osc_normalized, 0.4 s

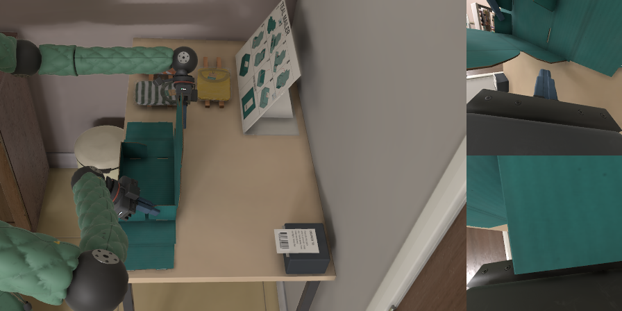R 695 45 832, 81 -7 -58, 9 100 0, 2. L 800 359 850, -8 -76 -64, 6 64 -77, 0. Camera 679 -881 2097, 16 65 -74, 99 -14 8

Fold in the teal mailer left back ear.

[-0.002, 0.001, 0.002, 0.000, 0.000, 0.000, 1.00, -0.274, -0.102, -0.052, 0.261, -0.200, 0.085, 1.00]
